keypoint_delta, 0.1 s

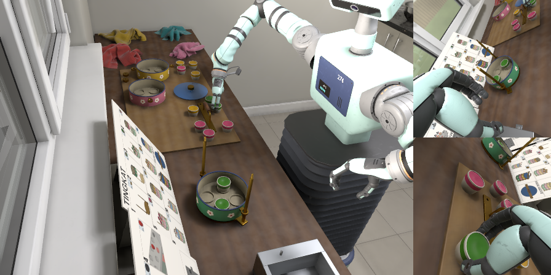R 85 754 1173, 0 100 0, -24 0 -97, 38, tips 13 13 104, 18 64 106, 3 64 105. L 346 522 491, -7 100 4, 86 9 -50, 38, tips 13 -14 104, 18 -65 105, 4 -65 105. Base. Camera 796, 3 62 78, 100 -5 0

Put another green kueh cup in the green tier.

R500491500496501486503501516t500511498i500492499m500494499 L500500500504500498496500502t500500500i500500500m500500500 B500500500
